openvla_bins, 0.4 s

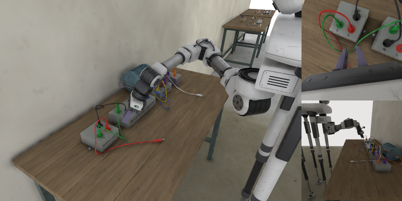R -112 77 881, -49 76 42, -6 -51 86, 24. Base. Camera 646, 0 -86 -52

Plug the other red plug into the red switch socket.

163 132 126 133 144 76 69 128 128 128
